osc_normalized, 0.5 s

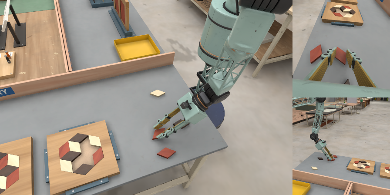R 420 -603 38, -6 -69 -72, -100 9 0, 46. Base. Camera 892 -891 928, -60 25 -76, 34 94 5

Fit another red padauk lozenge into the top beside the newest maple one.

[-0.024, -0.157, 0.223, -0.003, -0.001, 0.058, 0.59, 0.000, 0.000, 0.000]
